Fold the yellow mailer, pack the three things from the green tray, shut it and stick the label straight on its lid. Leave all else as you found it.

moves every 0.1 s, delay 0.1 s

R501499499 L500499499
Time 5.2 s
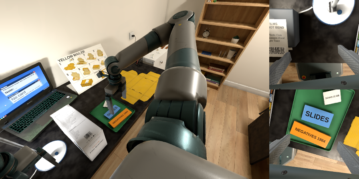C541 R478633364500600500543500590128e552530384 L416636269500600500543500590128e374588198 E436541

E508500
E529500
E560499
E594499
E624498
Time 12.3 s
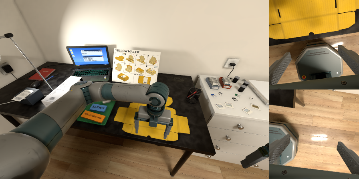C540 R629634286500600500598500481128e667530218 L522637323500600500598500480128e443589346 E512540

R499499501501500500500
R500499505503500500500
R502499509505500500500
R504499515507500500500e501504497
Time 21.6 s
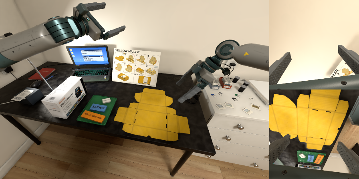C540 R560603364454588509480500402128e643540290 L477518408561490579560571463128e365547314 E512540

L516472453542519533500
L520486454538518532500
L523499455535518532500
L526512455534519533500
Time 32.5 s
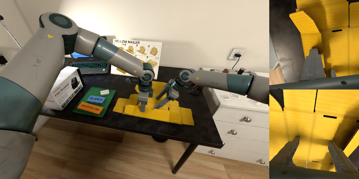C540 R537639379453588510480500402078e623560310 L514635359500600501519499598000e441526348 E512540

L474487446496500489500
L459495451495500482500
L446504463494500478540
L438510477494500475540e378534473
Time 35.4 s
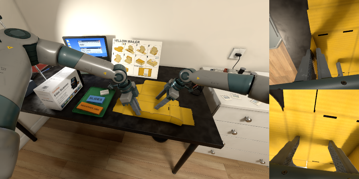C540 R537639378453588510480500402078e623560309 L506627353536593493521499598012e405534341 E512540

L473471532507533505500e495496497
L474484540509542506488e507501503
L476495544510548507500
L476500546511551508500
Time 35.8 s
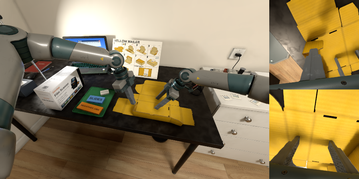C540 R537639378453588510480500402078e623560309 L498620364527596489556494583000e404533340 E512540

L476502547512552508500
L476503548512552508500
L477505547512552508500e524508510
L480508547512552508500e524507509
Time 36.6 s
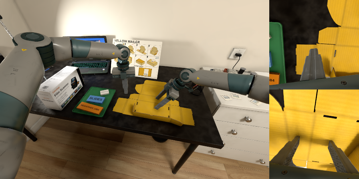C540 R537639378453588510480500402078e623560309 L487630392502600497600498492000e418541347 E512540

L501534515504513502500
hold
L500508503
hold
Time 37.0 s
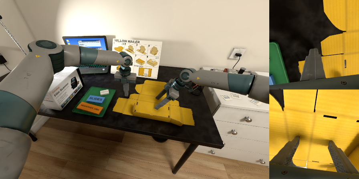C540 R537639378453588510480500402078e623560309 L487638396500600500598500481000e421546348 E512540

hold
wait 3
L503506503500501500500
L505510505
L507511505500502500500
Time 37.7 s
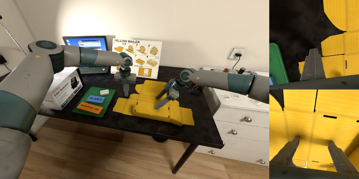C540 R537639378453588510480500402078e623560309 L487639396500600500598500480000e422547348 E512540

L507507503
L508503501
L511503500
L511502499
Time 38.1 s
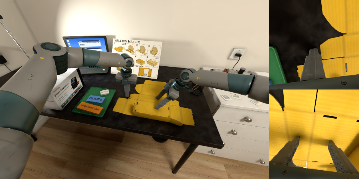C540 R537639378453588510480500402078e623560309 L489641398499600500598501479000e425548349 E512540

L510501498
L507499498
L505496499
L505492499
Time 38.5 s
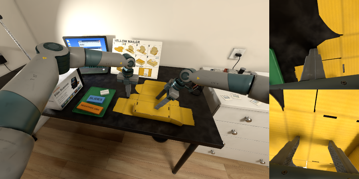C540 R537639378453588510480500402078e623560309 L490641397499600500598501479000e426548349 E512540

L505488499
L507484498
L509481498
L512480497
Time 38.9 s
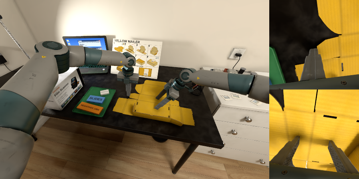C540 R537639378453588510480500402078e623560309 L491638397499600500598501479000e426546349 E512540

L515479496
L518481496
L522483495
L529487493
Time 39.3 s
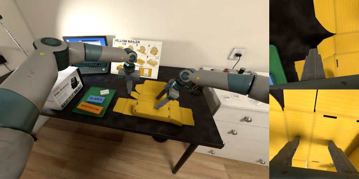C540 R537639378453588510480500402078e623560309 L493632397499600501598502479000e427543349 E512540

L535491492e525493502
L540497491e530498503
L538499492
L534504492
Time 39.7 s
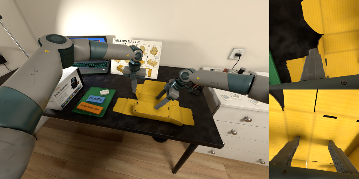C540 R537639378453588510480500402078e623560309 L502629395499600501598501479000e433541349 E512540

L530510493
L525517494
L519521495
L513522496
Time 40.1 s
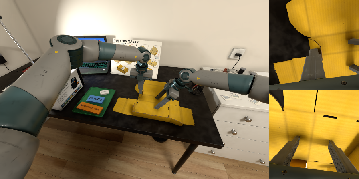C540 R537639378453587510480500402078e623560309 L512630393499600501598501479000e441542350 E512540

L509520498
L506519498
L503518499
L501513500
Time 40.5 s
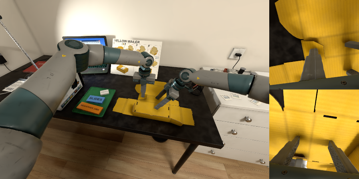C540 R537639378453587510480500402078e623560309 L516637392500600500598500479000e445546351 E512540

L499505500
L495494501
R500512496 L492481501
R508496494 L496468495502500500500
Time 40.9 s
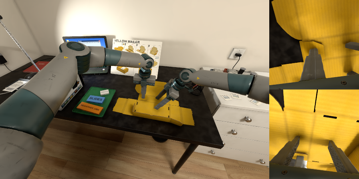C540 R537639378453587510480500402078e623560309 L516639392500600501598500479000e445548351 E512540

R518476491e513483491 L502461486505500499500e489469496
R529456486e522470483 L506474470511500498500
R533438481500500499500e528464477 L504491455516500497540
R530442463500500498500e534464469 L500511448518500496540
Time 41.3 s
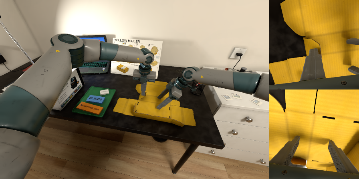C540 R542631375453588509480500402079e629552303 L516628386501600507598501479000e439537348 E512540

R523456443499500496477e536467464 L499525449517500495540
R517472424499500495500 L498531461512500496540
R513482414498501495500 L500530475507500497540
R511485409498501495500 L500524488503500499540
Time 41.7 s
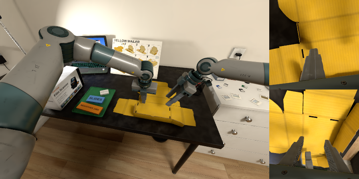C540 R550618359457590510480501402056e641542292 L516635373504597525598501479000e436536348 E512540

R510487407498501495500e530482457 L500521495501500499540
R510504416498500495500e526491463 L499515498500500500518
R510527431498500496500e521506472
R510551453e513522485
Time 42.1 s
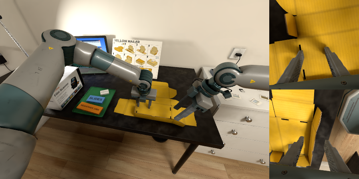C540 R554616333462592510479502402056e650539280 L516639372506596527598500479057e436538350 E512540

R509564473
R507554487
R504535495
hold
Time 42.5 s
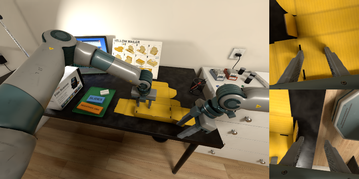C540 R556631324463592508479500402056e652546279 L516639372506596527598500479057e436538350 E512540

hold
hold
hold
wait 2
R499500501
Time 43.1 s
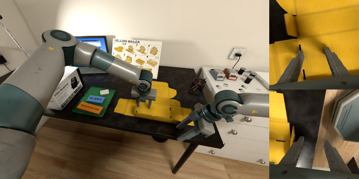C540 R557635324463593508479500402056e653548279 L516639372505596527598500479057e436538350 E512540

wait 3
R506499506
R512499512500499500500
R514499520
R512500524
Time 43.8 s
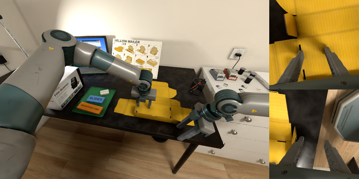C540 R559635326463593508479500402056e653549278 L516639372505596527598500479057e436538350 E512540

R508500528
R504500530e492498513
R498500531
R492500532
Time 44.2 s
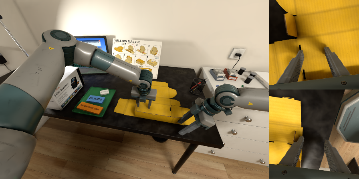C540 R561635334463592507480500402055e651549281 L516639372505596527598500479057e436538350 E512540

R483500531
R476500529
R469500522
R466500515
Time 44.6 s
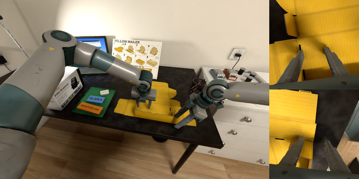C540 R557636342463593507480500402056e647549287 L516640372505596527598500479057e436538350 E512540

R466500507
R470499503e480497521
R477499501
R484499501500500500488
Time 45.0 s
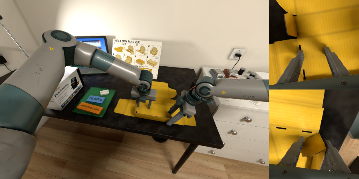C540 R547636345463593507480500402056e640549295 L516640372505596527598500479057e436538349 E512540

R491500501
R496500502500500500467
hold
hold
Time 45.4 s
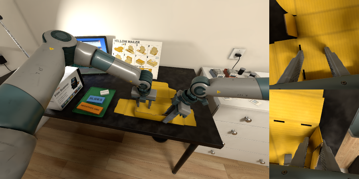C540 R543636346463593508480500402015e637548298 L516640372505596527598500479057e436538350 E512540

hold
R501497501
R508480499
R517461498501498500500
R527452503502490498500
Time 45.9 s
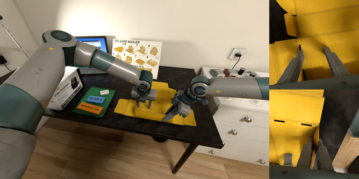C540 R544634345463593507480500402013e639546296 L516640372506596527598500479057e436538349 E512540

R533456509503479495500
R537471519505467492500
R539485527506457490487e491494508
R540495531507451489500
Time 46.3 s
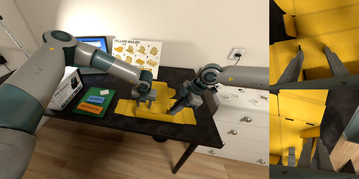C540 R554621349467594503502504400010e640542294 L516640372506596527598500480058e436538350 E512540

R540500533507449488500
R541501534508448488500
R540502534508448487500
R540504534508448487500e481501518
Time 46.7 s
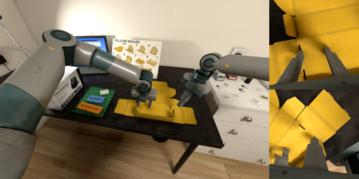C540 R565620358476597496547508412000e636542297 L516639372505596527598500480058e436538349 E512540

R537509535508448487500e480501518
R532525538508451488500
R526541540507455489500
R518549533505466491500
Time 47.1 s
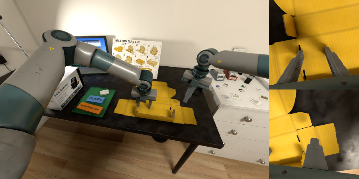C540 R578624370493600497589505455000e629545304 L516639372506596527598500480058e436538349 E512540

R511546523504478494500
R505533512503488497500
hold
R500508502501498499500
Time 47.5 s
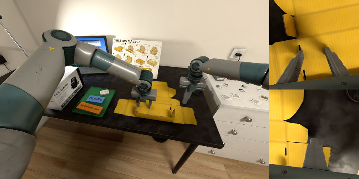C540 R581637377499600499598501478000e626550307 L516639372506596527598500480058e436538349 E512540

hold
hold
hold
hold
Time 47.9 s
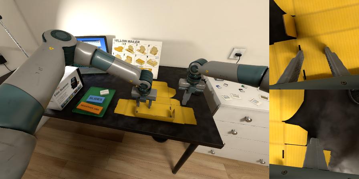C540 R581639378500600500598500480000e625552308 L516639372506596527598500480058e436538349 E512540

hold
R499505505500498500500
R498510509500497500500
R496510509500497500500
R495507506500498500500
R492503504
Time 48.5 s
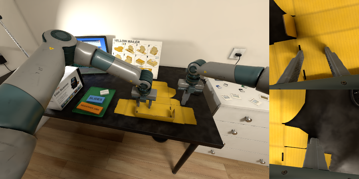C540 R581641380500600500598500482000e623553309 L516639372506596527598500480058e436538349 E512540

R490503503
R489502503
R490501503
R493499502
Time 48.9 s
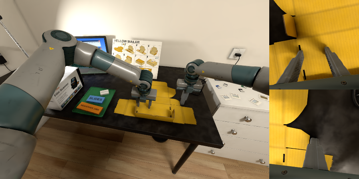C540 R579641381500600500598500482000e622553310 L516639372505596527598500480058e436538350 E512540

R494496501
R494492501
R494488501
R492484501
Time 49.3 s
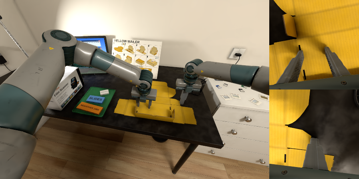C540 R579640380501600499598499483000e621552310 L516639372505596527598500480058e436538349 E512540

R490481501
R487480502
R484479503
R480481503
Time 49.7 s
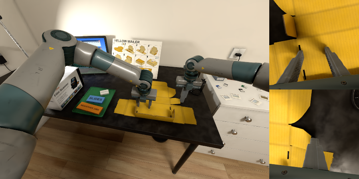C540 R578635381501600500598499483000e621550310 L516639372505596527598500480058e436538349 E512540

R477483504
R470487505
R464491506
R459497507e474498515
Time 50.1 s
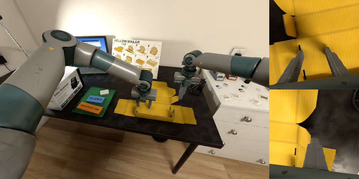C540 R573629382501600500598499483000e618547312 L516639372505596527598500480058e436538350 E512540

R462499507
R465504506
R468510505
R474516504
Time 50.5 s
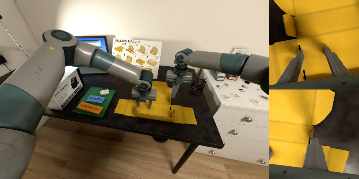C540 R560629384500600500599500483000e609547317 L517639372506596527598500480058e436538349 E512540

R481520503
R486521502
R491521501
R494519501
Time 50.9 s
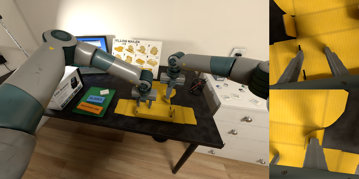C540 R554635384500600500599500483000e605551319 L517639372506596527598500480058e436538349 E512540

R496518501
R498513500
R500505500
R504491499
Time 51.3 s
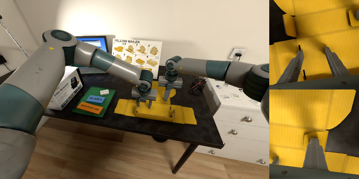C540 R553639385500600500599500483000e604553320 L516639372506596527598500480058e436538349 E512540

R509475499
R511454500498500500500
R510440503495500501500
R510450505491500501500
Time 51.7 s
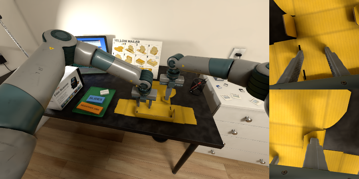C540 R555631385500600499598500483000e606548318 L516639372505596527598500480058e436538349 E512540

R511469507487500502500
R512487508485500502500
R513495508484500503500
R513498508483500503500
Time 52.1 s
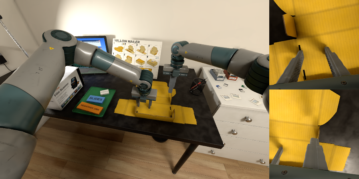C540 R559621387498599486598500483000e597547322 L516639372505596527598500480058e436538349 E512540

R511505504486500503532
R507519499490500502500
R504530493
R502539489
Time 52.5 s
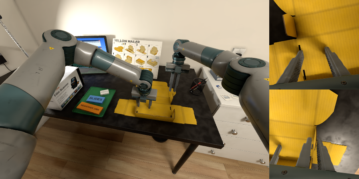C540 R562623388495596472598500483032e587553325 L517639372506596527598500480058e436538349 E512540

R500534490
R500523493
hold
R499504498
